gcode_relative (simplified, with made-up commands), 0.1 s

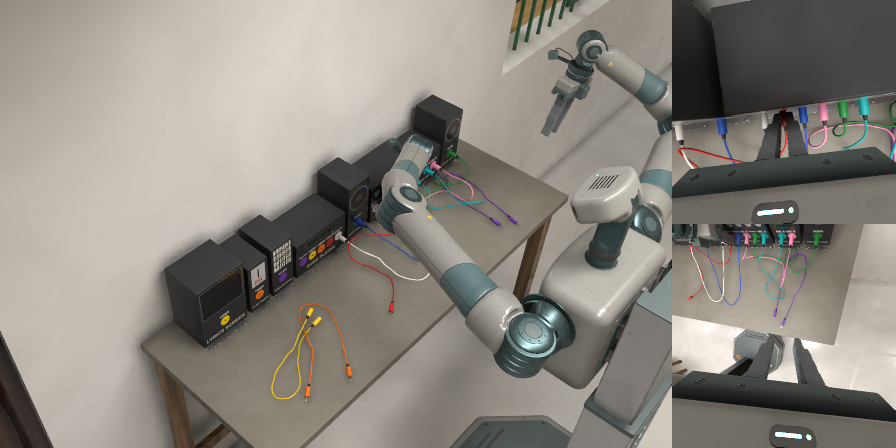R 439 -475 314, 10 25 -96, 0 -97 -25, 35. L 738 -144 60, 32 0 -95, 0 -100 0, 11. Base. Camera -281 1228 1580, 48 -54 -69, -73 -68 2

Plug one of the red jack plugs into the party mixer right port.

T2 G91 G1 X-1.2 Y0.2 Z0.0 A0.0 B0.0 C0.0 S0.0
M100 (base) -0.5 0.1 0.0
